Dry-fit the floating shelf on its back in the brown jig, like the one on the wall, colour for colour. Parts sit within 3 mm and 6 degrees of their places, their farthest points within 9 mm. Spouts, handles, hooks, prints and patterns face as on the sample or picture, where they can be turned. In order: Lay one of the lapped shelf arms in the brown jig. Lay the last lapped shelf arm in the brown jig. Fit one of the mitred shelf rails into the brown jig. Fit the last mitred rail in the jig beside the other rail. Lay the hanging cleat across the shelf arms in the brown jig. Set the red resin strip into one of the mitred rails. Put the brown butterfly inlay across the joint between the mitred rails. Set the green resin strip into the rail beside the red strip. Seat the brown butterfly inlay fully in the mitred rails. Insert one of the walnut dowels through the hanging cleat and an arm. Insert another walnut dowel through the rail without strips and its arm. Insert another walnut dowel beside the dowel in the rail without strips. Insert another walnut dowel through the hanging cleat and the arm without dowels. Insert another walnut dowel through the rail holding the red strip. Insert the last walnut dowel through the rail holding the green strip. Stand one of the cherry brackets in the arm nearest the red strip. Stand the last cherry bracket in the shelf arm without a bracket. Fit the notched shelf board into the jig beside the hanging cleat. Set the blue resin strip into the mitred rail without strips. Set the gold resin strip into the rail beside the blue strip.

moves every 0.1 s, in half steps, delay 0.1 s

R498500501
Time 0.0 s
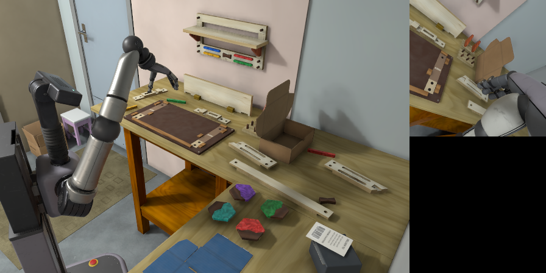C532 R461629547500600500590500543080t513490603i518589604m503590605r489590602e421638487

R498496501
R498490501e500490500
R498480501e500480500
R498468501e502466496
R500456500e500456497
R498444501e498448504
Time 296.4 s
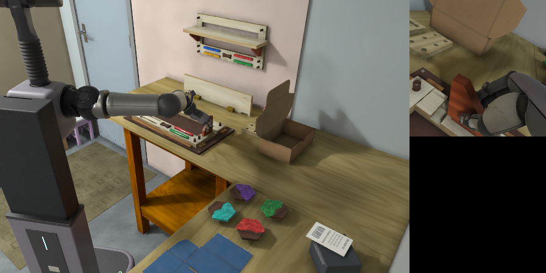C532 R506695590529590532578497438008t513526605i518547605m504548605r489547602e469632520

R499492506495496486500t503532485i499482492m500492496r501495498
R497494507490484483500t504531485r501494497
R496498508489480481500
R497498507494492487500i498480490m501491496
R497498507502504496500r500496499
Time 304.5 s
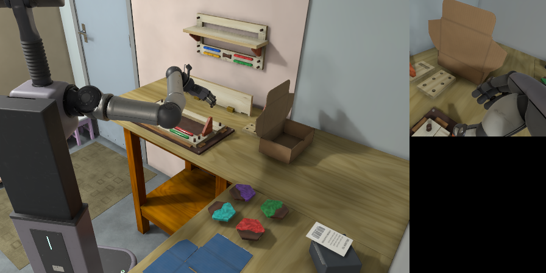C532 R508663596533582546583497444043t513511604i518568605m504567605r490568602e475640515

B524450539
B526446542
B526446543
B525449541
R493496500 B522456536
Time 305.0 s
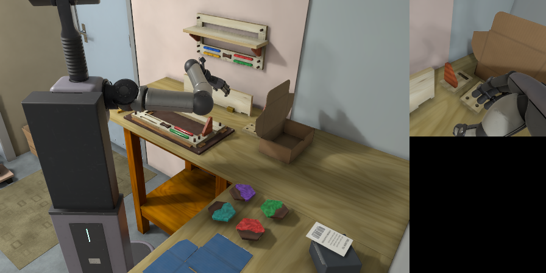C532 R523664626526583550590498457043t513511604i518568605m504567605r490568602e498640538

B517465529
B511476520
B505489509
hold
hold
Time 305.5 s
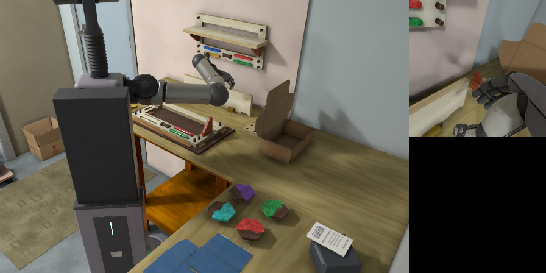C532 R528664644522583552593498464043t513511604i518568605m504567605r490568602e512639556

hold
hold
hold
hold
hold
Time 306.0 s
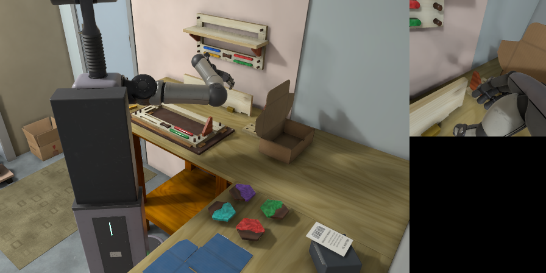C532 R528664643522583552593498464043t513511604i518568605m504567605r490568602e512640556

R513504494498504501500
R535512490497508502500
R568526481493514505500
R594538473491520504500
R615546465489524505500
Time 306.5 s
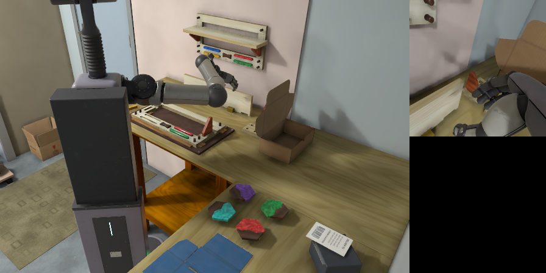C532 R537667641524584548591498458043t513511604i518568605m504567605r490568602e512641555

R626550460489526508500
R630552459489526508500
R630554459489526508500
R624552461490526507500
R614552463490524507500
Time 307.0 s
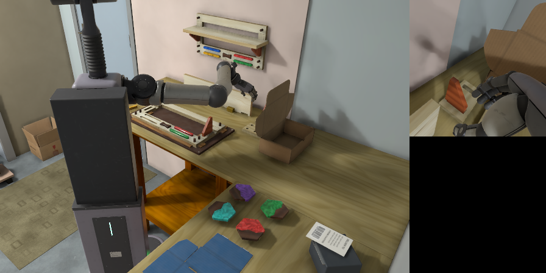C532 R560678633526589538583500444043t513511604i518568605m504567605r490568602e512640555

R588546472493520505500
R561540479495514503500
R534526488
hold
hold
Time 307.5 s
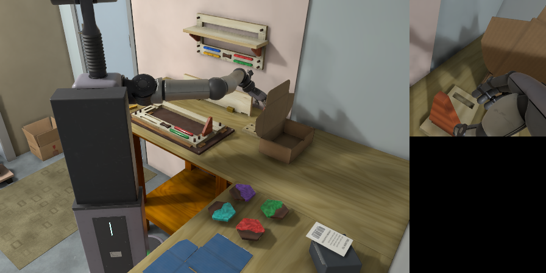C532 R575686628526591531576500435043t513511604i518568605m504567605r490568602e512635562

hold
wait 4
R496496498
hold
hold
hold
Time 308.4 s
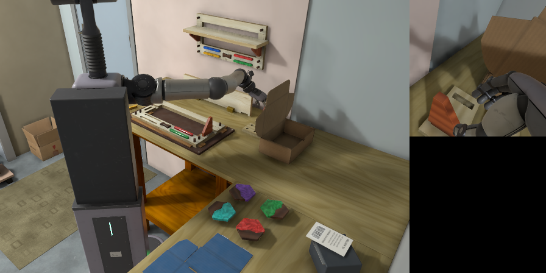C532 R575686628527591531576500435043t513511604i518568605m504567605r490568602e512635562

R500508503t499505500i500496500m500495500r500496500
R503518508t499506500i500495500r500495500
R505528511t500506500i500495500m500495500r500495500
R508534511t500504500i500494500m500495500r500495500
R510538515t500504500i500494500m500495500r500494500
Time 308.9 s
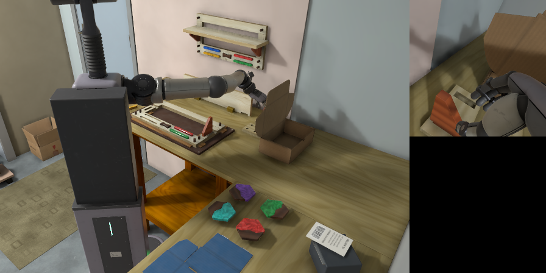C532 R576689629527591531576500435034t512516604i518563606m504563605r490563603e511634565

R510542515i500494500m500495500r500494500
R509542516t500504500i500494500m500495500r500494500
R508538514t500504500i500494500m500495500r500494500
R506530513t500504500i500494500m500495500r500494500
R505522507t500504500i500494500m500494500r500494500
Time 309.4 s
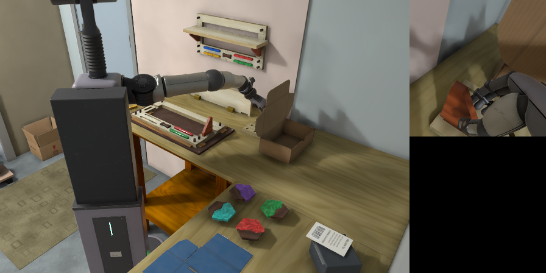C532 R578698632527591531576500435019t513522604i518553606m504554606r490554603e508631576

R502512503t500504500i500494500m500494500r500494500
Rt500504500i500494500m500494500r500494499
Rt500501500i500494500m500494500r500494499
R497500500t500502499i500497499m500499499r500499499
Rt501509497i500495497m500499498r500499499
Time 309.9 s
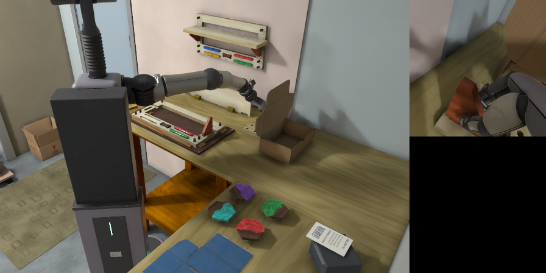C532 R579700633527591531576500435011t513523605i518547607m504547606r490547603e507632578

Rt501517495i499493496m500498498r500498499
Rt502519494i499491496m500496498r500498499
hold
R497494500t501516495
R497478500i500490496
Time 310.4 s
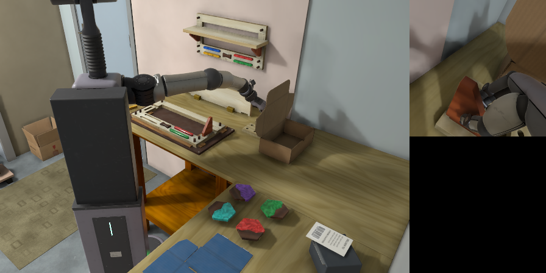C532 R579700633526591531576500435009t513526604i517547606m504548605r489548602e507632578

R494456499
R478430493500504500500
R455416488500510500500
R415428480501520502500
R385448476500528503500
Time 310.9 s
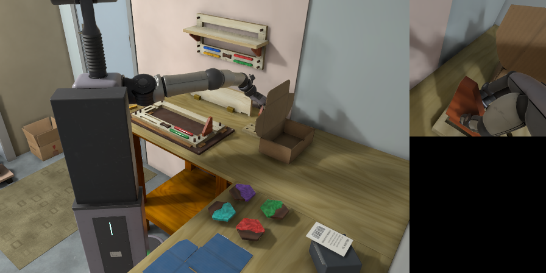C532 R577692632527592530575500434009t513526604i518547606m504548605r489548602e509630572

R390468483496522505500
R414478493493512507500
R447488498
R473494500496500505500
hold
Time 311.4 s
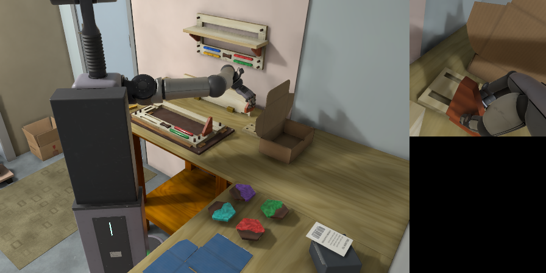C532 R559685630527593525567501426009t513526604i518547606m504548605r489548602e511633564

hold
hold
hold
B500502500
B501508500
B503516500
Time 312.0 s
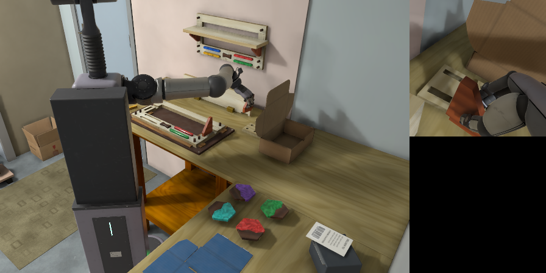C532 R558685630526594524567501426009t513526604i518547606m504548605r489548602e511633564

B505525500
B506534500
B507541501
B508547501
B509553500
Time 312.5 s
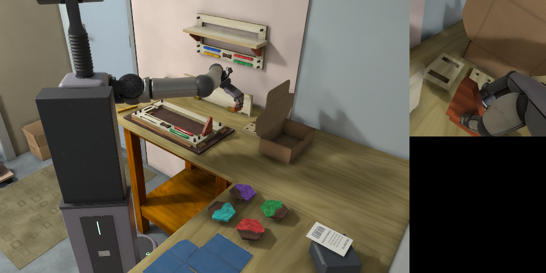C532 R542685631526594525567501426009t513526604i518547606m504548605r489548602e496634565

B510559500
B511563501
B511566501
B512567500
B512568500
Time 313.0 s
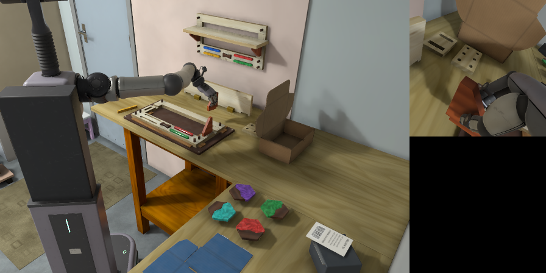C532 R505685635526593525567501426009t513526604i518547606m504548605r489548602e456633569

B512569501
B512568501
B511565500
B511562500
B510558501
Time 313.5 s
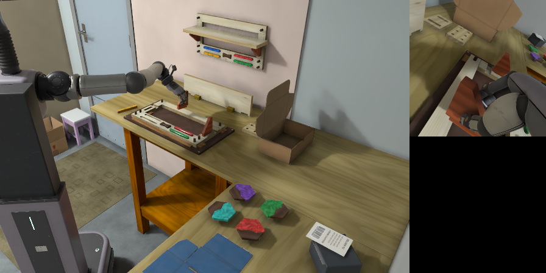C532 R468685638526593525567501426009t513526604i518547606m504548605r489548602e419633572

B509552501
Ri498489496 B508546500
B507539500
B505532500
B504524500
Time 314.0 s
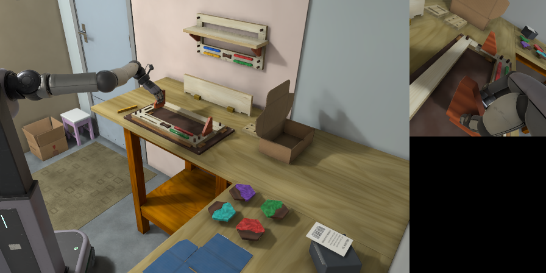C532 R444685640526593525567501426009t513526604i517547606m504547605r489547602e398633574

B503516500
hold
hold
hold
hold
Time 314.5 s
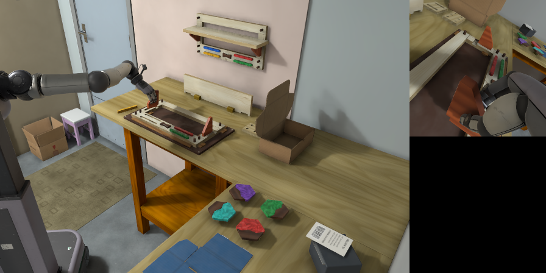C532 R437685640525593525567501426009t513526604i517547606m504547605r489547602e391633575

hold
hold
hold
hold
R486506518503498508500
